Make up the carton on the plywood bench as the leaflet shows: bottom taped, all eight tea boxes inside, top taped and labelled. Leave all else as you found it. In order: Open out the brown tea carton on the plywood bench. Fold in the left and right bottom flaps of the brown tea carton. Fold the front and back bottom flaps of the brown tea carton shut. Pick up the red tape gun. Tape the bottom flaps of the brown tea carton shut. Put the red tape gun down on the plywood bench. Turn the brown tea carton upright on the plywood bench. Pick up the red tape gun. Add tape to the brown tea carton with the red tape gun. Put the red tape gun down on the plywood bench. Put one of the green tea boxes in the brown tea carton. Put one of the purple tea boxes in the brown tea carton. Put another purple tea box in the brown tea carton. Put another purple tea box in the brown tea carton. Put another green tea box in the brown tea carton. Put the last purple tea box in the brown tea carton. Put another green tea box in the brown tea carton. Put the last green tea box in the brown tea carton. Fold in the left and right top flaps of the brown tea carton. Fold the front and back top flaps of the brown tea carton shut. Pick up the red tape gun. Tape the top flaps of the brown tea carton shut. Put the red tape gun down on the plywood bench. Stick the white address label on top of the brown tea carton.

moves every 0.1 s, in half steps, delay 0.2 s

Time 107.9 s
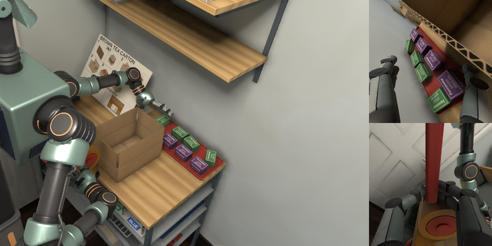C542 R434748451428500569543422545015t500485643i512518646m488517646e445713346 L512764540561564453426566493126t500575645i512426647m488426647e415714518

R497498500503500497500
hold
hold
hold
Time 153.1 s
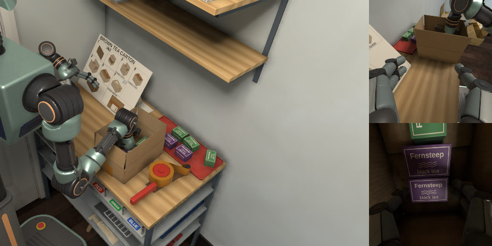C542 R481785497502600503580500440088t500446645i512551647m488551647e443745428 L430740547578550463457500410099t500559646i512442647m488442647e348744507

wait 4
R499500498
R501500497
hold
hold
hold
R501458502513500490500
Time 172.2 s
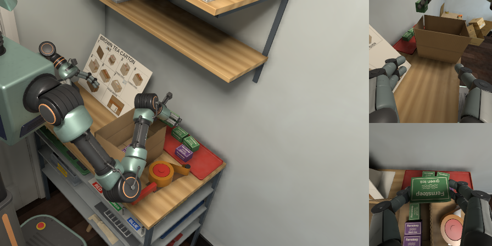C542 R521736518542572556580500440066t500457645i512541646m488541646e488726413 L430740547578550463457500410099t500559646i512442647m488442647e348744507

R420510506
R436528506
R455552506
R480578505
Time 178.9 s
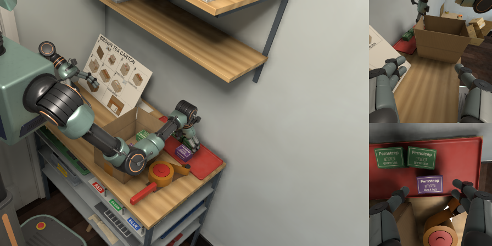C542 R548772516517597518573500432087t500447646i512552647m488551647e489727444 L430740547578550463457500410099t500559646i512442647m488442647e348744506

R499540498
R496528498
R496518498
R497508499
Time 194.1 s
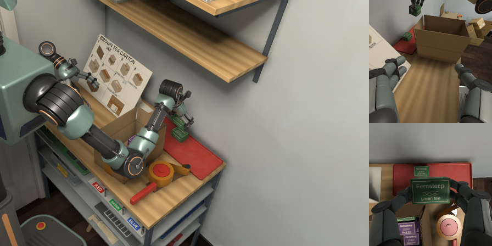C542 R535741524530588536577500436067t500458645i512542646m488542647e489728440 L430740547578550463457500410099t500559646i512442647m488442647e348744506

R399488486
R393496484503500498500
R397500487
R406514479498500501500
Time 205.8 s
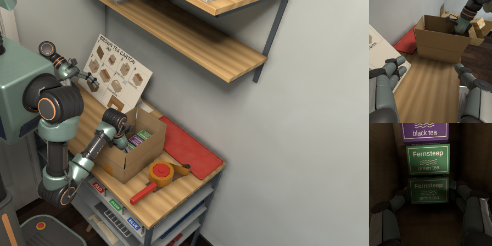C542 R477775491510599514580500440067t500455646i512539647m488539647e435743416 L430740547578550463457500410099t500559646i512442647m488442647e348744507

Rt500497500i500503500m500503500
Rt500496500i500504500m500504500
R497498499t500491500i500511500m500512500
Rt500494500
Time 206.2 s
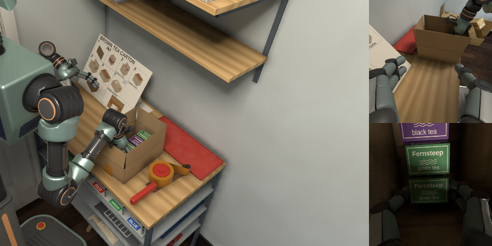C542 R477776491510599514580500440072t500452646i512541647m488541647e435743416 L430740547578550463457500410099t500559646i512442647m488442647e348744507

Rt500497500i500508500
hold
hold
hold
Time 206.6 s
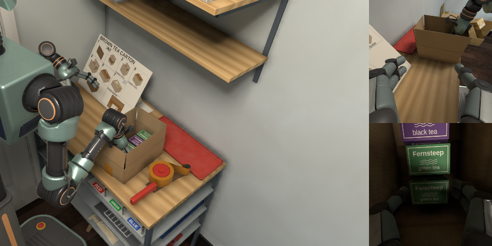C542 R477776491510598514580500440089t500446646i512552647m488552647e435743416 L430740547578550463457500410099t500559646i512442647m488442647e348744507

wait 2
R508466509513500490500 L500498507500502500500
R519432524524500481500 L501498513500504500500
R532424542522500482500 L501498518500504500500
R541430557518500487500 L501498518500504500500
R548434565514500489500 L501500518500504500500
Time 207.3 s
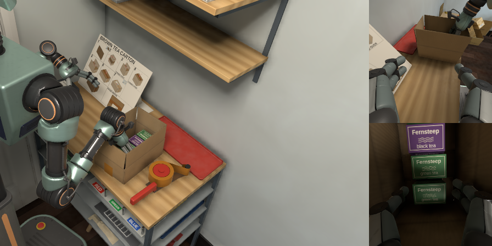C542 R479769493517596522580500440089t500446646i512552647m488552647e434743416 L431740549578550462456500410099t500559646i512442647m488442647e349743509

R547432563513500490500 L501500518500506500500
R544424558513500490500 L501498518
R535420551514500489500t500496500i500504500m500504500 L502498515500504500500
R526426543517492490500t500488500i500513500m500512500 L501496513502504499500
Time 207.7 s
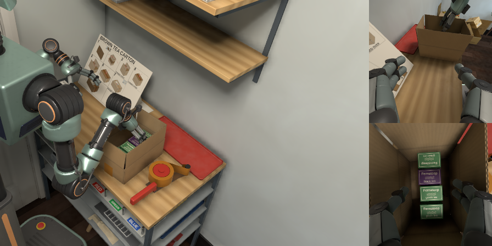C542 R489754507525591533580500440089t500446646i512552647m488552647e445745429 L431740553576550459452500412099t500559646i512442647m488442647e349742515

R513440534521482492500t500480500i500520500m500520500 L500496516502504499500
R503462524520470495500t500485500i500514500m500514500 L500498516500504500500
R493480516520458498500t500492500i500510499m500510499 L502498515500506500500
R486492511522452501500t500496499 L502498515
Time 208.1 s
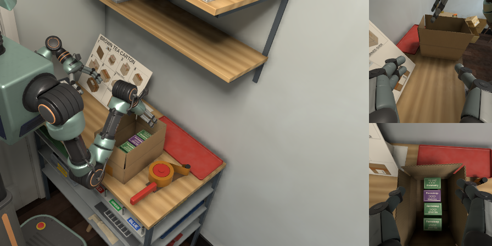C542 R495739517528584546584502445111t500435646i512564647m488564647e456743437 L432740557575550456450501414099t500559646i512442647m488442647e350740519

R481500511520446502500 L503498517501504502500
R478502511518446503500 L503498517501504502500
R479500512521448504500t500499500m500501500 L501498518500504500500
R480500514521446504500 L500498519500504500500
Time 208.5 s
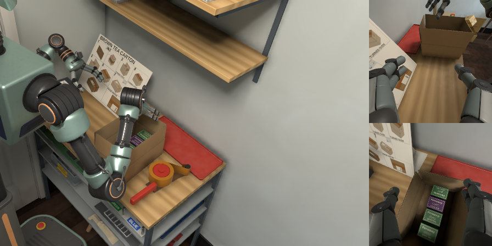C542 R492736521510576564597506477126t500426645i512573647m488573646e477734418 L432740561573550454447500416099t500559646i512442647m488442647e351738524

R482500513520446502500 L499498517500504500500
R482500513520448502500 L500498516500504500500
R483500515520448502500 L500500516500506500500
R481500516520448502500 L500498519
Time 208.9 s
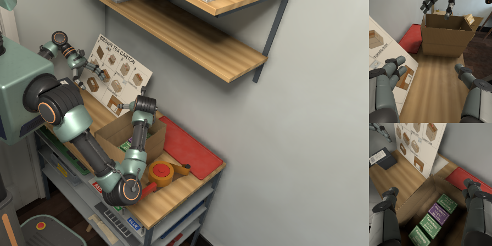C542 R488736525481567572598509517126t500425645i512574646m488574646e489723408 L433739565572550451444500417099t500559646i512442647m488442647e353736529

R481500516520448502500 L500498519500504500500
R480500517520446502500 L501498518500504500500
R480498514519450500500 L500498516500504500500
R486496508512468500500
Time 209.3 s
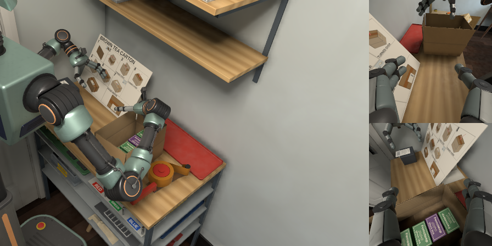C542 R484736527456557569587506550126t500425645i512574646m488574646e488726415 L433740568570550449441500419099t500559646i512442647m488442647e354733533

hold
hold
hold
R499498498500500500500 L499498498
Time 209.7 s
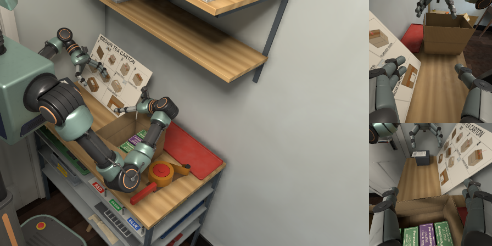C542 R481736530437550559569500573126t500425645i512574646m488574646e486730426 L434740571569550447439500421099t500559646i512442647m488442647e355732535

R498500501
B499498501
B495489502
B489477504
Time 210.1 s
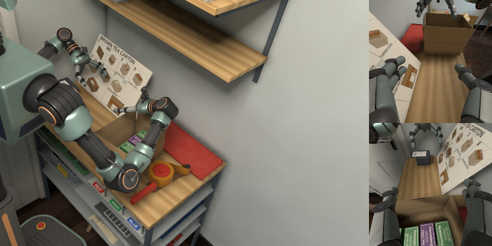C542 R481736530437550559569500573126t500425645i512574646m488574646e486730426 L434740571569550447439500420099t500559646i512442647m488442647e355732535

B483465506
B479456508
B476448509
B474443510
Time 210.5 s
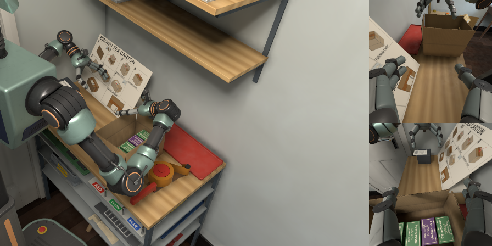C542 R484736524436550558568500574126t500425645i512574646m488574646e491730419 L437740565570550448440500420099t500559646i512442647m488442647e359732527

B473442510
B474445510
B475447510
B478453509
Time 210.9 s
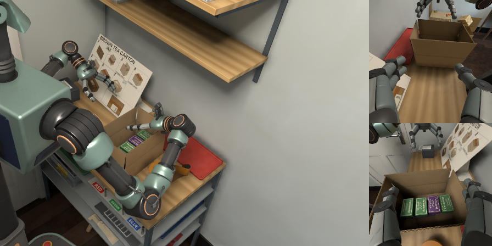C542 R498736505434550557566500575126t500425645i512574646m488574646e507730401 L449739544571550450443500418099t500559646i512442647m488442647e372732505

B483463506
B488474504
B493485503
hold
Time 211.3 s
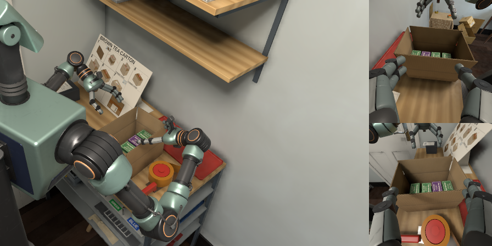C542 R510736488433549555564500577126t500425645i512574646m488574646e521730386 L460739526572550452445500417099t500559646i512442647m488442647e383732486

hold
hold
hold
hold
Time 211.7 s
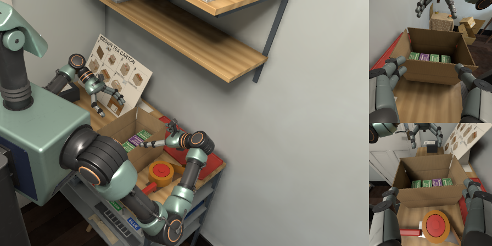C542 R511736487433550555563500577126t500425645i512574646m488574646e523730384 L461740525572550453445500416099t500559646i512442647m488442647e385731483

hold
hold
hold
hold
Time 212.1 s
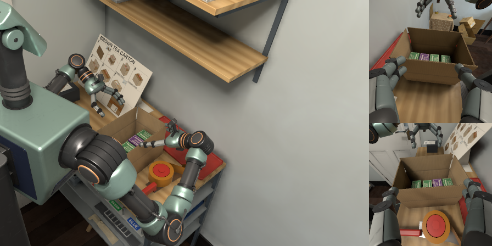C542 R512736486433550555563500577126t500425645i512574646m488574646e523730383 L461740524572550453445500416099t500559646i512442647m488442647e385732483

R472494516501496493500 L521488479506508499500
R448494530502490486500 L544480458513514500500
R443502533499490485500 L549486455517516503500
R454514528497492486500 L542504463514514506500
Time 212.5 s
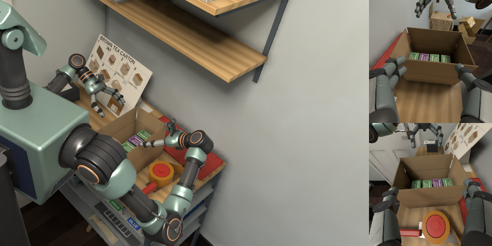C542 R509736488433551554562499578126t500425645i512574646m488574646e522731386 L463739523571551452443501418099t500559646i512442647m488442647e388732482

R469534518496494487500 L528528475513508507500
R480548510494496487500 L514546484511504508500
R497540495 L496538497
R516524483498500496500 L480524510
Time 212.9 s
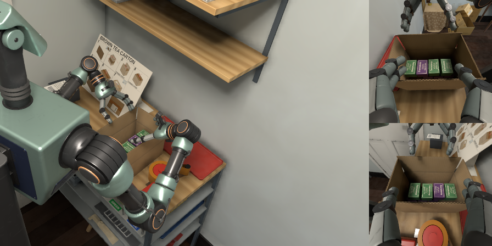C542 R501739494435557550557494582126t500425645i512574646m488574646e509738398 L472739516565557451436507424099t500559646i512442647m488442647e399731477

R541518466 L456520529501500502500
R557524453 L439524544
R559540453 L437538545t500501500
R548548462 L449548537
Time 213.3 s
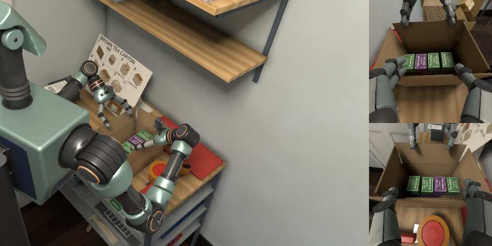C542 R503747491437562548556494582126t500425645i512574646m488574646e511737395 L469747517563561452435508424099t500558646i512442647m488442647e396732477

R532542475 L464542527
R516524487m500499501 L479526513
R497492499503500501500 L499492498500500496500t500501500
R484462508504500504500 L512462487499500494500
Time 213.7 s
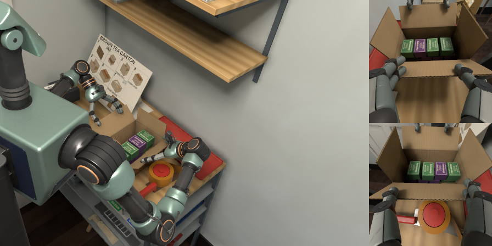C542 R514754483437562547556494582126t500424645i512574646m488575646e518734385 L458755525562561452435507425100t500559646i512442647m488442647e388731483

R479446513507500505500t500501500m500499500 L517446485497500495500
R478442513507500505500m500499500 L518444482496500493500
R471436519507500510500 L524436477493500490500
R467436523508498512500m500501500 L529436474491500487500
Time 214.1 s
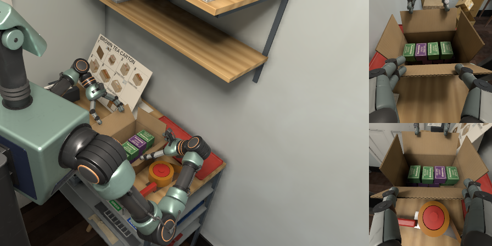C542 R512750485436560548557494582126t500425646i512574646m488574647e519733385 L460750524564559451435508424100t500559646i512442647m488442647e388731483

R475456517506498508500 L521456483493502490500
R491484504504500503500 L505484493
Rt500499500 L499496498499500498500
hold
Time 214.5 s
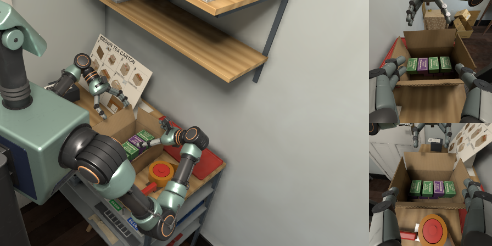C542 R506737489432552551557493582126t500426645i512574646m488574647e518734390 L466737520568552448436509424100t500559646i512442647m488442647e392731482

R496498497
R492498497502502499500 L504498498
R463498494504510496500 L538500505497498504500
R431498488509520491500 L580502512492498506500
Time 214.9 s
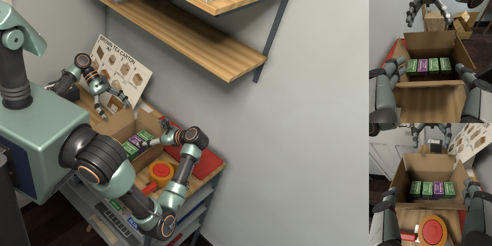C542 R506737489432552552557493582126t500425645i512574646m488574647e519734389 L466737520568551448436509424100t500559646i512442647m488442647e392731482

R416496484513524489500 L598502511490498507500
R413496483513524489500 L598502511490496507500
R419504487512524492500 L589508512493496508500
R428516491510522493500 L578520512495496507500
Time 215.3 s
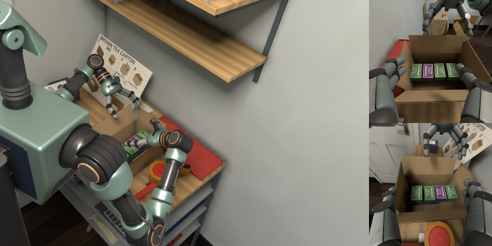C542 R494737488442552562566485574126t500425645i512574646m488574647e508739381 L480738522567551446436502423100t500560646i512442647m488442647e402724485

R453540496505514493500 L553544507496496504500
R478558500504506496500 L526560503
R498544510502502499500 L505544493
R512518519499502498500 L490514480501500502500
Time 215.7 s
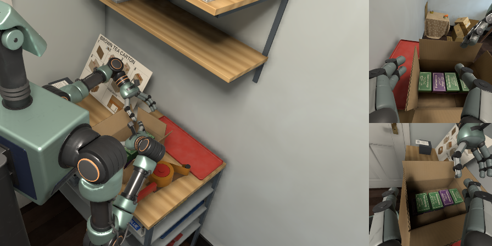C542 R481741486455550574575476562126t500425645i512574646m488574647e478745377 L497743524565551444438495422100t500560646i512442647m488442647e413711491

R520502526497502495500 L474500466500504504500
R521498532496502491500 L463498458499508507500
R522502534495502489500 L462504456499512507500
R520506530496502491500t500503501 L467510461498512505500m500504500
